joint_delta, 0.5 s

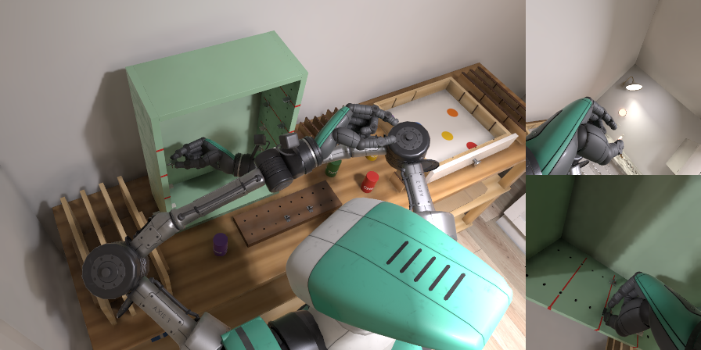R joints 117 27 -113 103 151 26 48, 564 151 304, 1 100 4, 100 -1 -8, 2, tips 15 34 124, 16 57 126, 6 44 68, -10 41 61, -21 40 55. L joints 113 33 -68 120 103 -3 91, 282 -159 574, -63 -77 11, -76 58 -30, 9, tips 15 -30 124, 15 -65 125, 7 -43 74, -10 -40 66, -22 -39 59. Torso joints 192. Base. Camera -32 327 1126, 47 -34 -81, -46 -88 10

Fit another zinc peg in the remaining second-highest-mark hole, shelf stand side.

R496486498502509536491498t500504499i501495499m500500500r500500501l500500500 L501500499500500500500501t500500500i500500500m500500500r500500500l500500500 B500500500
